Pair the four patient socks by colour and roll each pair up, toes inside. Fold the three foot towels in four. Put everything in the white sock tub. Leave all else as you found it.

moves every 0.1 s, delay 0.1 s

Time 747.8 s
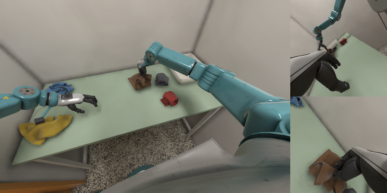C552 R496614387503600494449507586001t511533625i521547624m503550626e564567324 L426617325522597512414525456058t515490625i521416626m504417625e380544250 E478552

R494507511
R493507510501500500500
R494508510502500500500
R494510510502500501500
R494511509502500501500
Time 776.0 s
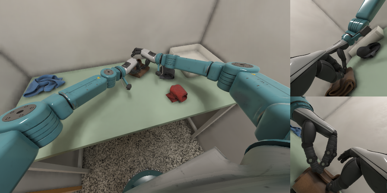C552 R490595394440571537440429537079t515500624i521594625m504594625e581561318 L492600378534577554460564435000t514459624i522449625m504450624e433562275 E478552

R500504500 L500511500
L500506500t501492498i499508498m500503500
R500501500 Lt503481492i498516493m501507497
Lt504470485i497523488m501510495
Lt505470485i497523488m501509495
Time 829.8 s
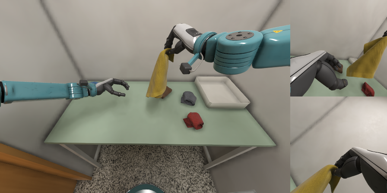C547 R521539350473571565473430566000t515538626i522554626m505553626e608506280 L472591348592534481479500402041t515481624i522425625m504425625e392538283 E495546

hold
hold
hold
hold
hold
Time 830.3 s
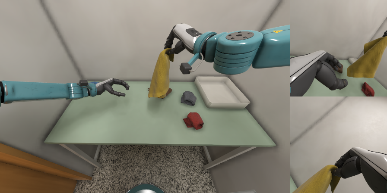C547 R521539350473571565473430566000t515538626i522554626m505553626e608506280 L472591348592534481479500402041t515481624i522425625m504425625e392538283 E495546

hold
hold
hold
hold
hold
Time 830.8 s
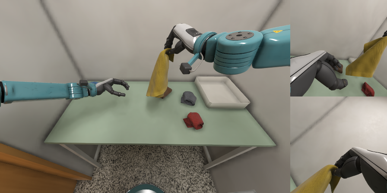C547 R521539350473571565473430566000t515538626i522554626m505553626e608506280 L472591348592534481479500402041t515481624i522425625m504425625e392538283 E495546

hold
hold
hold
hold
hold
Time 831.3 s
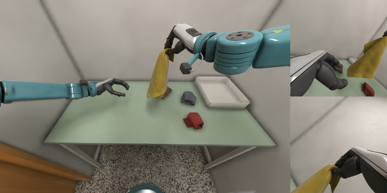C547 R521539350473571565473430566000t515538626i522554626m505553626e608506280 L472591348592534481479500402041t515481624i522425625m504425625e392538283 E495546

hold
hold
hold
hold
hold
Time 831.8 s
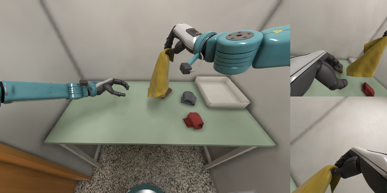C547 R521539350473571565473430566000t515538626i522554626m505553626e608506280 L472591348592534481479500402041t515481624i522425625m504425625e392538283 E495546

hold
hold
hold
hold
hold
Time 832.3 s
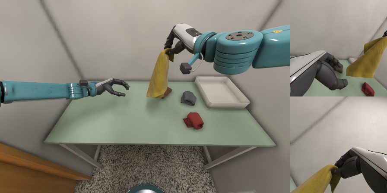C547 R521539350473571565473430566000t515538626i522554626m505553626e608506280 L472591348592534481479500402041t515481624i522425625m504425625e392538283 E495546

hold
hold
hold
hold
hold
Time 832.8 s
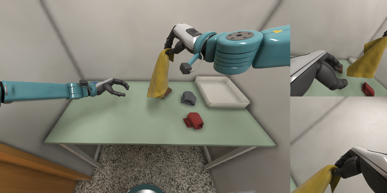C547 R521539350473571565473430566000t515538626i522554626m505553626e608506280 L472591348592534481479500402041t515481624i522425625m504425625e392538283 E495546

hold
R500500500501499500500
R500500501501497500500
R500500502500493500500
R501500503500491500500
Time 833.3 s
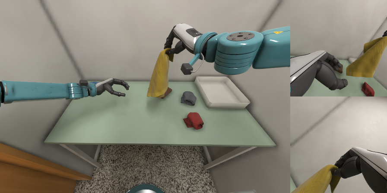C547 R520539351471571564471429564000t515538626i522554626m505553626e609507280 L472591348592534481479500402041t515481624i522425625m504425625e392538283 E495546

R501500504500490500500
R501500504500489500500
R501500504500488500500
R501500504500488501500
R500500504500488500500
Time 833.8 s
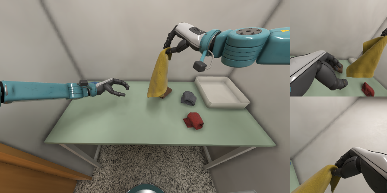C547 R520539352459571557459429557000t515538626i522554626m505553626e614511277 L472591348592534481479500402041t515481624i522425625m504425625e392538283 E495546

R500500504500488500500
R500500504500488500500
R500500504500488500500
R500500504500488500500
R500500504500488500500
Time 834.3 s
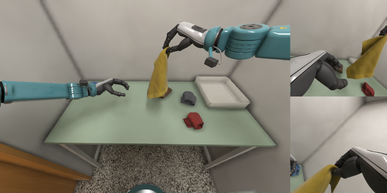C547 R520539354447571547447429547000t515538626i522554626m505553626e615514277 L472591348592534481479500402041t515481624i522425625m504425625e392538283 E495546

R500499504500488501500
R499500504500488501500
R499500505500488500500
R500500505500488500500
R500500504500488500500
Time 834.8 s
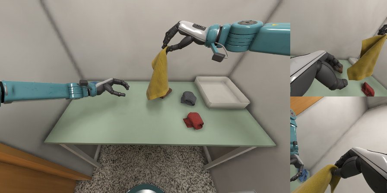C547 R519539356438571534438429534000t515538626i522554626m505553626e613517281 L472591348592534481479500402041t515481624i522425625m504425625e392538283 E495546

R500500504500488500500
R499499505501489500500
R499500505501489500500e490507513
R499501504500488500500
R500500504500488500500
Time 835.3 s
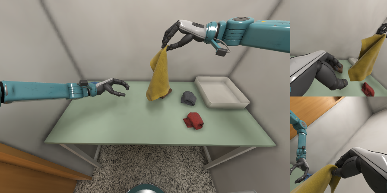C546 R521541355432571521432429520000t516538626i522554626m505553626e611520283 L474592345592534480479500402041t515481624i522425625m504425625e393539280 E495546

R499499504500489500500
R499500504500490500500
R499500503500493500500
R500500502500495500500
hold
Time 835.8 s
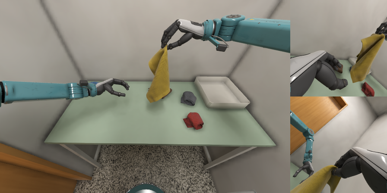C546 R520541356430571509430429508000t516538626i522554626m505553626e604522289 L474592345592534480479500402041t515481624i522425625m504425625e393539280 E495546

hold
hold
hold
hold
hold
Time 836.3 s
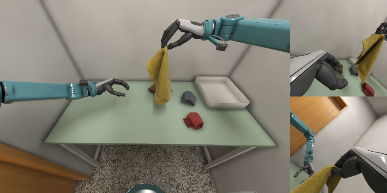C546 R520541356430571508430429507000t516538626i522554626m505553626e602522290 L474592345592534480479500402041t515481624i522425625m504425625e393539280 E495546

hold
hold
hold
hold
hold
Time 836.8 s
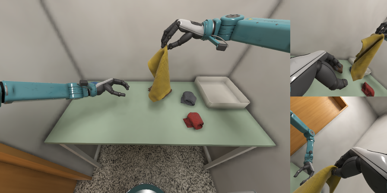C546 R520541356430571508430429507000t516538626i522554626m505553626e603522290 L474592345592534480479500402041t515481624i522425625m504425625e393539280 E495546

hold
hold
hold
hold
hold
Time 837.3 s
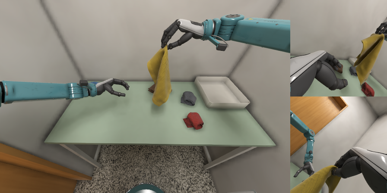C546 R520541356430571508430429507000t516538626i522554626m505553626e603522290 L474592345592534480479500402041t515481624i522425625m504425625e393539280 E495546

hold
hold
hold
hold
hold
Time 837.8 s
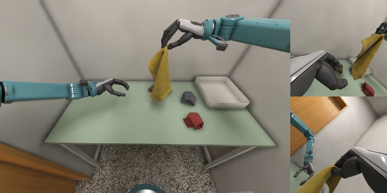C546 R520541356430571508430429507000t516538626i522554626m505553626e603522290 L474592345592534480479500402041t515481624i522425625m504425625e393539280 E495546

hold
hold
hold
hold
hold
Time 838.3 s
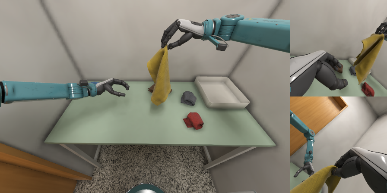C546 R520541356430571508430429507000t516538626i522554626m505553626e603522290 L474592345592534480479500402041t515481624i522425625m504425625e393539280 E495546

hold
hold
hold
hold
hold
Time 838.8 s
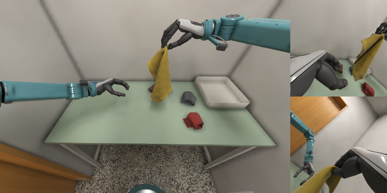C546 R520541356430571508430429507000t516538626i522554626m505553626e603522290 L474592345592534480479500402041t515481624i522425625m504425625e393539280 E495546

hold
hold
hold
hold
hold
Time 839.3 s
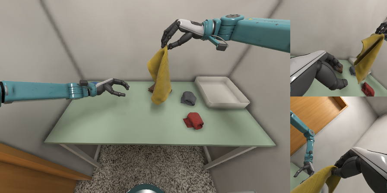C546 R520541356430571508430429507000t516538626i522554626m505553626e603522290 L474592345592534480479500402041t515481624i522425625m504425625e393539280 E495546

hold
hold
hold
hold
hold
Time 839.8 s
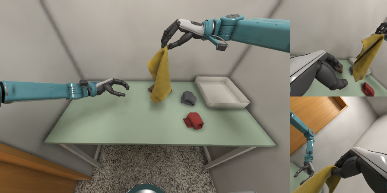C546 R520541356430571508430429507000t516538626i522554626m505553626e603522290 L474592345592534480479500402041t515481624i522425625m504425625e393539280 E495546

hold
hold
hold
hold
hold
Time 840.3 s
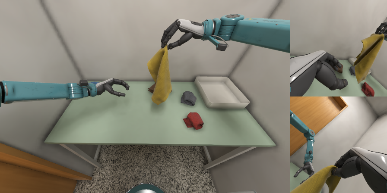C546 R520541356430571508430429507000t516538626i522554626m505553626e603522290 L474592345592534480479500402041t515481624i522425625m504425625e393539280 E495546

hold
hold
hold
hold
hold
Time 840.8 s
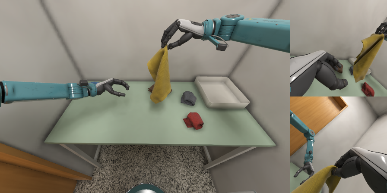C546 R520541356430571508430429507000t516538626i522554626m505553626e603522290 L474592345592534480479500402041t515481624i522425625m504425625e393539280 E495546

hold
hold
hold
hold
hold
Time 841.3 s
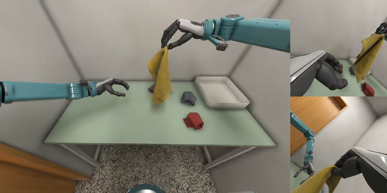C546 R520541356430571508430429507000t516538626i522554626m505553626e603522290 L474592345592534480479500402041t515481624i522425625m504425625e393539280 E495546

hold
hold
hold
hold
hold
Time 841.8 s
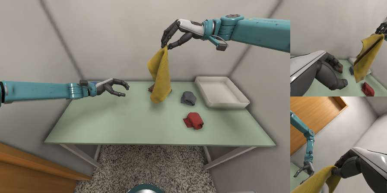C546 R520541356430571508430429507000t516538626i522554626m505553626e603522290 L474592345592534480479500402041t515481624i522425625m504425625e393539280 E495546

hold
hold
hold
hold
hold
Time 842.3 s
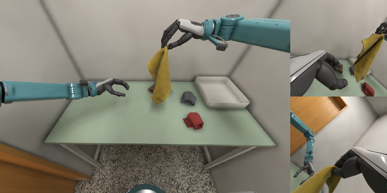C546 R520541356430571508430429507000t516538626i522554626m505553626e603522290 L474592345592534480479500402041t515481624i522425625m504425625e393539280 E495546

hold
hold
hold
hold
hold
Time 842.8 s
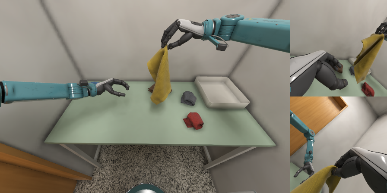C546 R520541356430571508430429507000t516538626i522554626m505553626e603522290 L474592345592534480479500402041t515481624i522425625m504425625e393539280 E495546

hold
hold
hold
hold
hold
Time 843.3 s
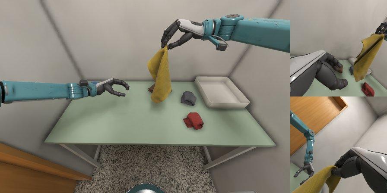C546 R520541356430571508430429507000t516538626i522554626m505553626e603522290 L474592345592534480479500402041t515481624i522425625m504425625e393539280 E495546

hold
hold
hold
hold
hold
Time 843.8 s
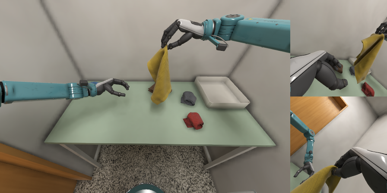C546 R520541356430571508430429507000t516538626i522554626m505553626e603522290 L474592345592534480479500402041t515481624i522425625m504425625e393539280 E495546

L503504500499501499500t500497500i500502500m500503500
L507509500499501497500t500496500i500504500m500504500
L512515500499501495500m500504500
L516519500498502494500t500496500i499501500m500501500
L519520500498503493500t501487498i499507499m500504499
L522520500498503493500t500498500i500501500m500501500
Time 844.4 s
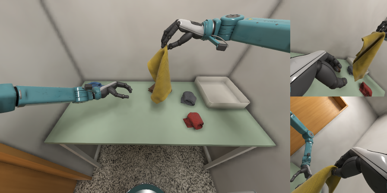C546 R520541356430571508430429507000t516538626i522554626m505553626e603522290 L479598345593528477476500403033t515477624i521429625m504429625e397546283 E495546

L524518500498503492500t500503500
L525516500498503492500t499506501
L526514499498503492500m500499500
L527513497498502493500
L527510496498502493500
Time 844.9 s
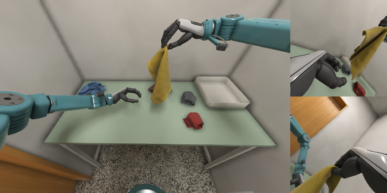C546 R520541356430571508430429507000t516538626i522554626m505553626e603522290 L491606344595514471470500404031t515476624i521430625m504430625e409559287 E495546

L525507497498502494500
L519505498498501496500
L513503498499501497500
L507501498
hold
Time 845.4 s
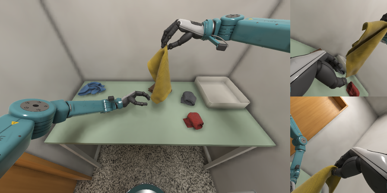C546 R520541356430571508430429507000t516538626i522554626m505553626e602522290 L502609343594504467467499405032t515476624i521430625m504430625e418567288 E495546

L500500500
hold
hold
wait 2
L503500499
L508500498
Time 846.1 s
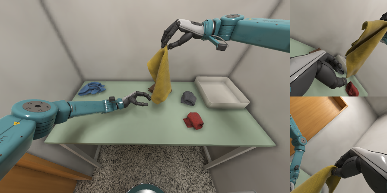C546 R520541356430571508430429507000t516538626i522554626m505553626e603522290 L503609343594504467467500406032t515476624i521430625m504430625e419567288 E495546

L514499496
L517499495
L518498494
L517497495
L514495496
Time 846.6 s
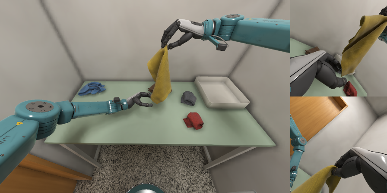C546 R520541356430571508430429507000t516538626i522554626m505553626e603522290 L510609341594504467467500406032t515476624i521430625m504430625e421568288 E495546

L510495497
hold
hold
hold
Lt500499500i500499500
Lt500495500i500503500m500505500
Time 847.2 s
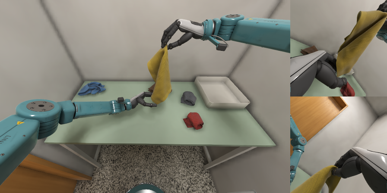C546 R520541356430571508430429507000t516538626i522554626m505553626e603522290 L514607339594504467467500406032t515476624i521430625m504430625e422568289 E495546

hold
Lt500495500m500505500
Lt500496500i500503500m500505500
Lt500496500i500503500m500505500
Lt500496500i500503500m500505500
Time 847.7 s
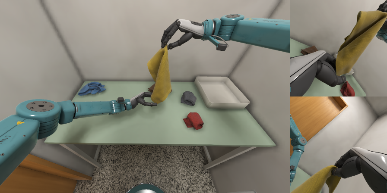C546 R520541356430571508430429507000t516538626i522554626m505553626e603522290 L514607339594504467467500406019t515470624i521434625m504437625e422568289 E495546

Lt500496500i500503500m500505500
Lt500496500i500503500m500505500
Lt500496500i500503500m500505500
Lt500496500i500504500m500505500
Lt500496500m500505500
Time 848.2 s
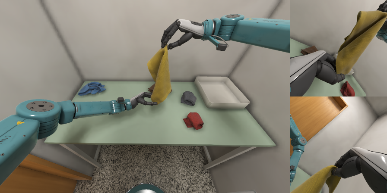C546 R520541356430571508430429507000t516538626i522554626m505553626e603522290 L514607339594504467467500406007t515464624i521439625m504445625e422568289 E495546

Lt500496500i500504500m500505500
Lt500496500i500504500m500506500
Lt500495500m500506500
Lt500493499i500504500
Lt500494499i500504500
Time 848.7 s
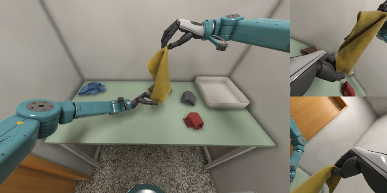C546 R520541356430571508430429507000t516538626i522554626m505553626e603522290 L514607339594504467467500406000t515462626i521444625m503450627e422568289 E495546

Lt500497499i500505500m501504498
Li500506500
Li500507499
Lt499495498
Lt501481494i498510496m500507496
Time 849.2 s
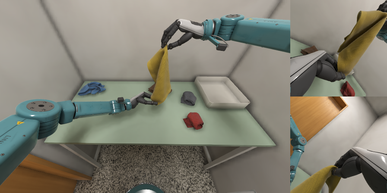C546 R520541356430571508430429507000t516538626i522554626m505553626e603522290 L514607339594504467467500406000t516464626i522448626m504451627e422568289 E495546

Lt502469488i497517492m501511494
Lt504462482i497522489m501514492
hold
hold
Lt503464482
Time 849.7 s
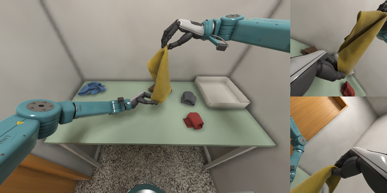C546 R520541356430571508430429507000t516538626i522554626m505553626e603522290 L514607339594504467467500406000t516461626i522448626m506452627e422568289 E495546

Lm500513492
Li497523488
hold
hold
hold
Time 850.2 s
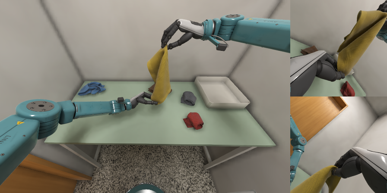C546 R520541356430571508430429507000t516538626i522554626m505553626e603522290 L514607339594504467467500406000t515461625i521447626m503453626e422568289 E495546

hold
hold
hold
hold
hold
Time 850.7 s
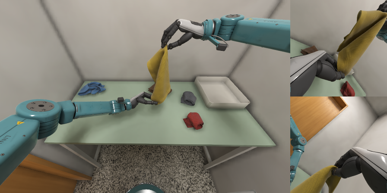C546 R520541356430571508430429507000t516538626i522554626m505553626e603522290 L514607339594504467467500406000t515461625i521447626m503453626e422568289 E495546

hold
hold
hold
hold
hold
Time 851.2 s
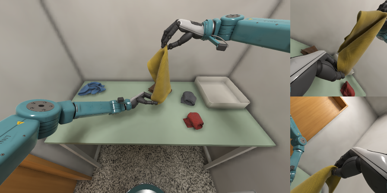C546 R520541356430571508430429507000t516538626i522554626m505553626e603522290 L514607339594504467467500406000t515461625i521447626m503453626e422568289 E495546

hold
hold
hold
hold
hold
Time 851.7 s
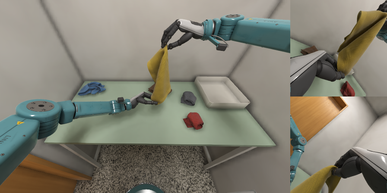C546 R520541356430571508430429507000t516538626i522554626m505553626e603522290 L514607339594504467467500406000t515461625i521447626m503453626e422568289 E495546

hold
L500499500
R501501500499501499500 L497497501501499501500
R502502500498502499500 L492494501502499504500
R504504500498503498500 L486490501503499507500
R506505500497504498500 L482487502504498509500e478475501
